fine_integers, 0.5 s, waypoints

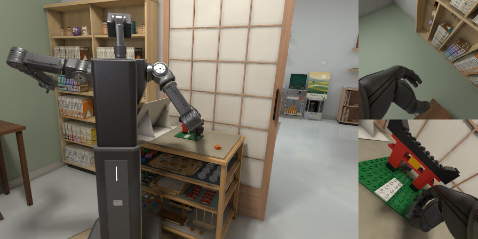R 333 -464 39, 1 -1 -100, 87 -50 1, 26, tips 12 19 104, 20 58 105, 5 58 105, -8 35 48, -18 35 43. L 440 600 346, 54 45 -71, -54 -45 -71, 41, tips 13 -12 104, 20 -66 105, 5 -66 105, -8 -33 55, -18 -33 50. Base. Camera -1232 -242 578, 97 -6 -25, -5 -100 3
33294,-46375,3907,27116,15621,27,2617,1159,1938,10395,2025,5809,10457,484,5822,10485,-835,3454,4766,-1795,3489,4339,44030,59980,34566,-21704,10175,-4168,4112,1252,-1219,10449,2017,-6578,10538,510,-6606,10514,-822,-3336,5525,-1797,-3252,5030,0,0,0

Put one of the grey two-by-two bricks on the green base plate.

33440,-46284,3830,26521,16605,-24,1153,1451,4072,9757,1902,4894,10220,451,4692,10097,-842,3462,4736,-1701,3421,4407,43971,60018,34561,-21707,10175,-4174,4124,1267,-1199,10447,2013,-6582,10536,507,-6609,10510,-824,-3339,5525,-1743,-3238,4985,12,20,1
